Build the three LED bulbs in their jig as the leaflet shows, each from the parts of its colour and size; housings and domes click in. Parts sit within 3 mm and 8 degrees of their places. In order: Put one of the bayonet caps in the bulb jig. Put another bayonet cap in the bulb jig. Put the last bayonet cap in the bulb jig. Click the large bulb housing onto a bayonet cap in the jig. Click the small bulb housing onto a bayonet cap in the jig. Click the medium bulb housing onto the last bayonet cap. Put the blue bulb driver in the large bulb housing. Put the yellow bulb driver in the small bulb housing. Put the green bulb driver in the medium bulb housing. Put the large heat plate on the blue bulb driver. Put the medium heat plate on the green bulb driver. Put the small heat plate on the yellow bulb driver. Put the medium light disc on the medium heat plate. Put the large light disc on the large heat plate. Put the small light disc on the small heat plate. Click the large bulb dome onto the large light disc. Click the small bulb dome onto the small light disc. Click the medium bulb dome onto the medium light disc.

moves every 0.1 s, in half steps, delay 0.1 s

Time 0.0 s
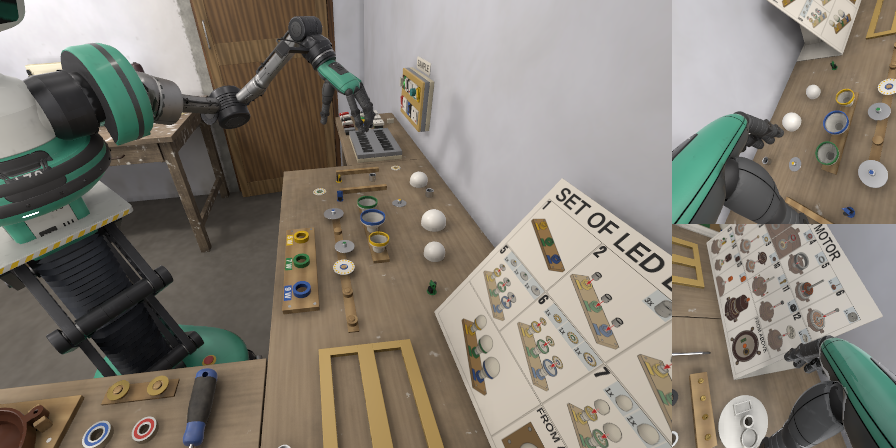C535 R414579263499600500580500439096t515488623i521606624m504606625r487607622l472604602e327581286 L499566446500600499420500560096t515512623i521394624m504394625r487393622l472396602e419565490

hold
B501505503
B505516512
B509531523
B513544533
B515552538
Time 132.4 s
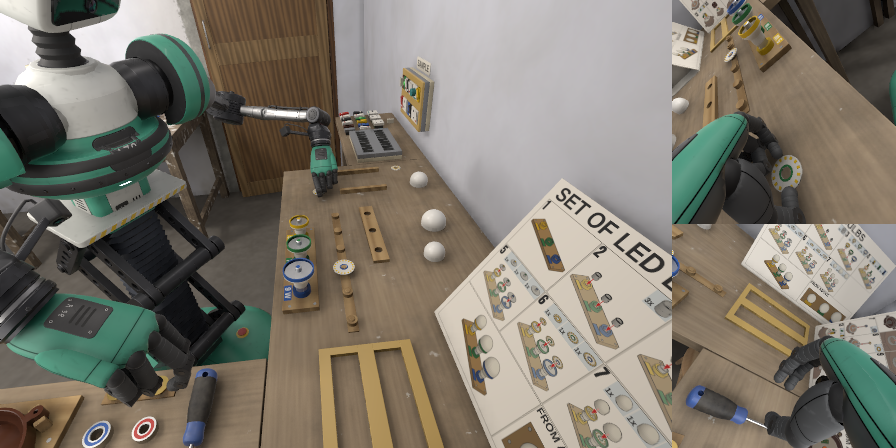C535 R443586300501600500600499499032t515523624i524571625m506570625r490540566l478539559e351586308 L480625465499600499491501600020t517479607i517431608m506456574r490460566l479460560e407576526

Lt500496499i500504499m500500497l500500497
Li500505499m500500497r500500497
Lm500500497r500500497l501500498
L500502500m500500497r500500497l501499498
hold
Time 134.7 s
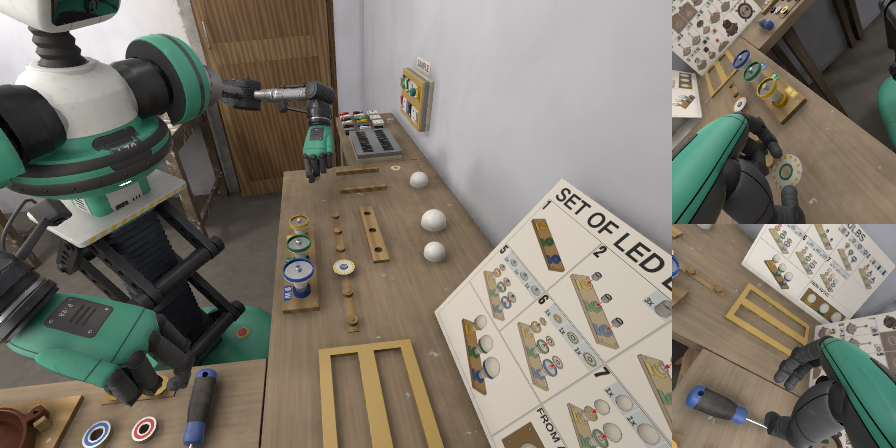C535 R443586300501600500600499499032t515523624i524571625m506570625r490540566l478539559e351585308 L478603446499600499513501599020t517478607i517430608m507455564r490459558l478459552e425564527

L495488445497508500500e550434489
L498494461497504500500e536452487
L500494467497504500500
L500494467497504500500e522528480
L500494457497506500500e522562470
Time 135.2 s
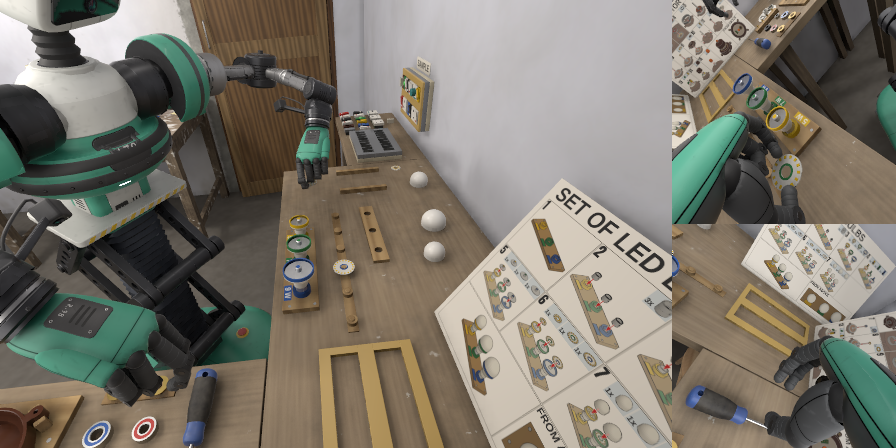C535 R443586300501600500600499499032t515523624i524571625m506570625r490540566l478539559e351585308 L477599432499600499521501598020t517478607i517430608m507455564r490459558l478459552e439549524

L497496434498510501500e535592444
L494494408498516501500
L492496392500518500500
L491496388499518498500
L491502391499518498500
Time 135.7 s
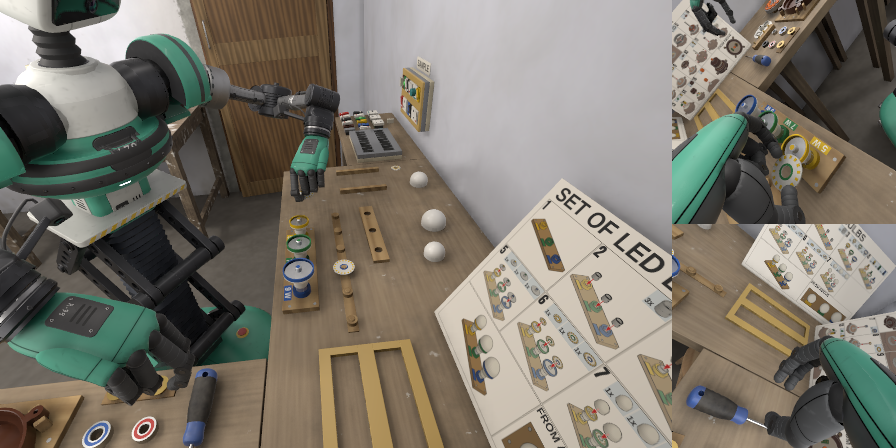C535 R443586300500600499600500499032t515523624i524571625m506570625r490540566l478539559e351586308 L476598413498600499532502595020t517478607i517430608m507455564r490459558l478459552e449570507

L490508396499518498500
L492514412499518498500
L493516429499516498500
L496516452497514500500t498498499i501506497r500499500
L497514470497510500500
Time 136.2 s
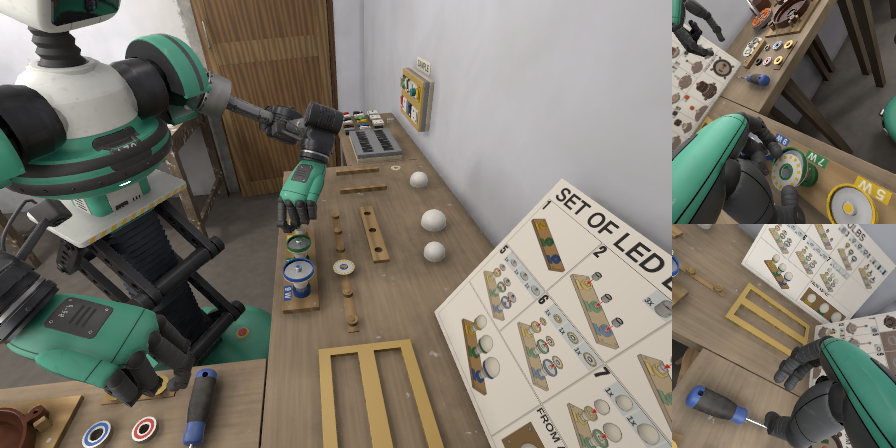C535 R443586300500600500600500499032t515523624i524571625m506570625r490540566l478539559e351585308 L474600388499600499547501588020t517478607i517430608m507455564r490459558l478459552e458578481

L499508486
hold
L501500502500500500500
hold
hold
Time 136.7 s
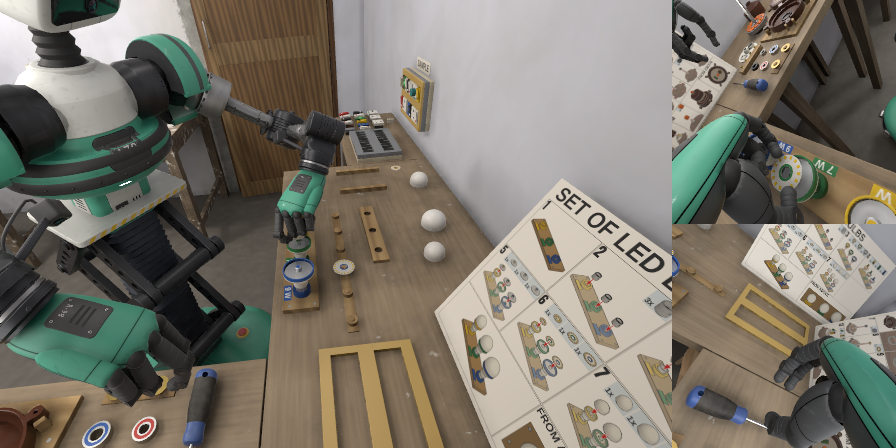C535 R443586300501600500600499499032t515523624i524571625m506570625r490540566l478539559e351586308 L473602384499600498551502586020t516478607i517430608m507455564r490458558l478459552e459579477

hold
L499504498502500503500
L500508497504500505500
L500510497504500505500
L502510499
L500510500
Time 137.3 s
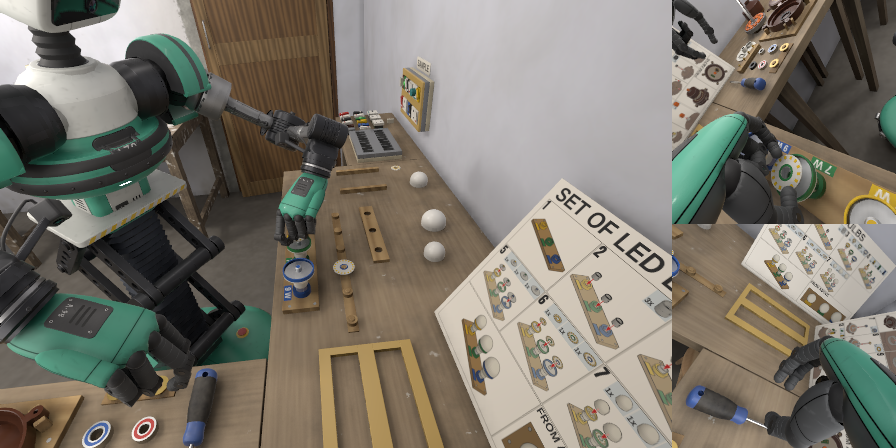C535 R443586300501600500600499499032t515523624i524571625m506570625r490540566l478539559e351586308 L474603383496600500551502586020t516478607i517430608m507455564r490458558l478459552e459580476

L498508501
L498508501
L500508500
L500506500
L500502500
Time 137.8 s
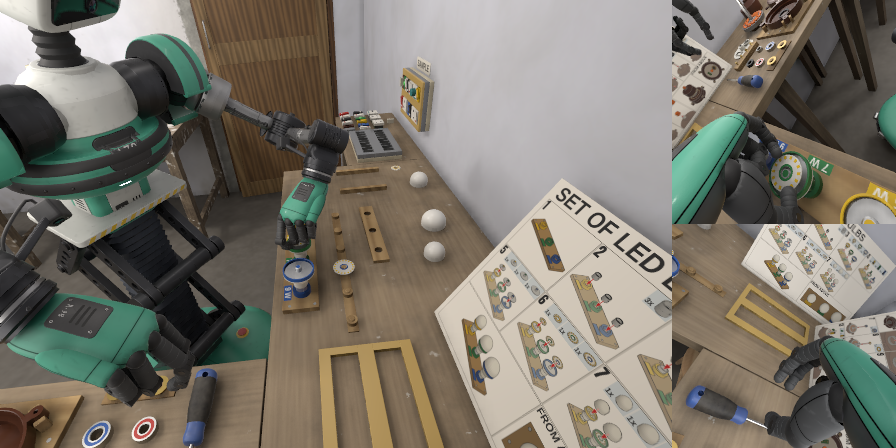C535 R443586300501600500600499499032t515523624i524571625m506570625r490540566l478539559e351586308 L474606383496600501551502586020t516478607i517430608m507455564r490458558l478459552e459580476

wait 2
Lt500499499i500503499
Lt500499500i500501500
Lt500501500i500499500
Lt500502500i500498500
Lt500503500i500497500
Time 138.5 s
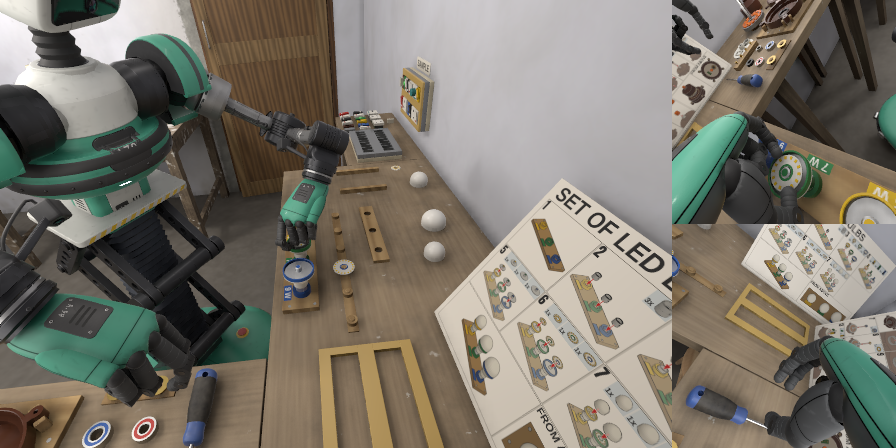C535 R443586300501600500600499499032t515523624i524571625m506570625r490540566l478539559e351586308 L474606383496600500551502586021t516478607i517430608m507455564r490458558l478459552e459580476

Lt500503500i499495500m500501504r500500502l500501502
Lm500501507r500500504
Lm500501507l500501505
Lt500500499m500500506r500500503
Ll501501504
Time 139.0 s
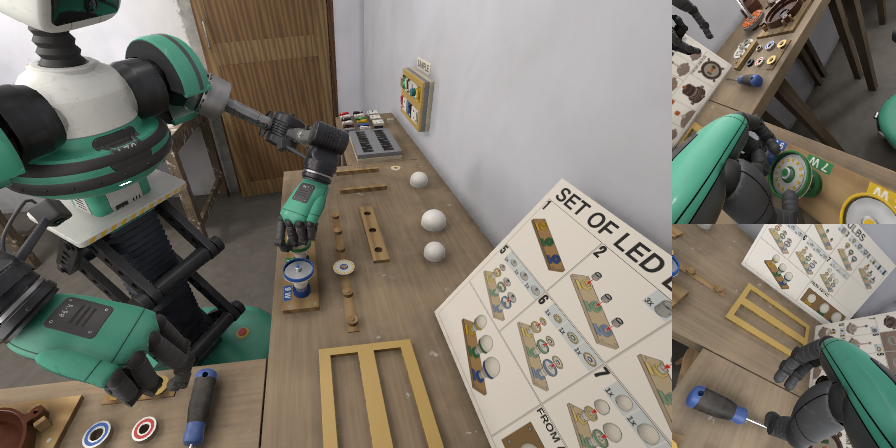C535 R443586300501600500600499499032t515523624i524571625m506570625r490540566l478539559e351586308 L474606383496600500551502586026t516482607i516425608m507456571r490458561l478460556e459580476

Lr500500502
Lr500500502
Lm500500501l500500501
Lr500501501
Lr500501501
L500494500t499505504i499495503
L500482500t499506505i499494504r500501501
L504468499500502500500
